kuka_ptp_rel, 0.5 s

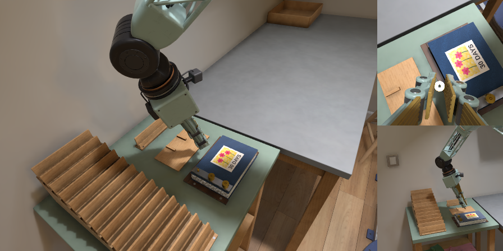R joints -14 56 79 -18 62 -20, 870 106 98, -19 -33 -92, -71 70 -10, 17. Torso joints 163. Base. Camera 664 544 574, 36 -66 -66, -90 -42 -7

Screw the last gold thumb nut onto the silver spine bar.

PTP_REL {A1 -5.64, A2 -4.37, A3 13.01, A4 -17.69, A5 -14.94, A6 -18.17}
GRIP(0.0)
